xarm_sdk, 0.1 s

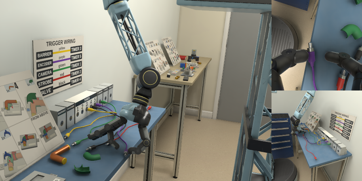R 358 5 874, 14 49 -86, 97 12 22, 32, tips 0 -28 158, 30 122 159, 0 27 161, -30 122 159. Camera 48 921 1350, 28 -93 -25, -95 -30 6
arm.set_servo_cartesian([358.0, 5.1, 874.0, 165.5, -27.1, 103.7])
arm.set_gripper_position(176)
arm.move_thumb(0.0, -28.4, 158.1)
arm.move_index(30.3, 122.0, 159.4)
arm.move_middle(0.0, 26.5, 160.6)
arm.move_ring(-30.3, 122.5, 159.0)

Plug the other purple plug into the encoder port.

arm.set_servo_cartesian([375.2, 4.5, 873.5, 165.5, -27.2, 100.6])
arm.set_gripper_position(179)
arm.move_thumb(0.0, -28.2, 158.1)
arm.move_index(30.3, 125.2, 156.3)
arm.move_middle(0.0, 26.7, 160.5)
arm.move_ring(-30.3, 125.7, 155.8)
